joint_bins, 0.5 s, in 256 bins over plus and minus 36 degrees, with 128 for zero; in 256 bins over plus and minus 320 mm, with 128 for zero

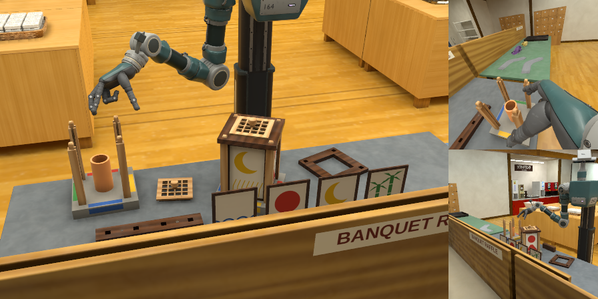R joints -8 1 63 129 17 -70 49, 309 -530 233, 69 -3 -73, -1 -100 3, 96, tips 15 -12 123, 23 104 125, 6 104 125, -10 40 66, -22 39 59. Torso joints 789. Base. Camera 1522 -503 800, -83 20 -51, 23 97 0

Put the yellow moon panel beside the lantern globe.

132 137 127 135 130 111 131 208 128 133 129 128 123 128 128 122 128 128 128 128 128 128 128 128 128 128 128
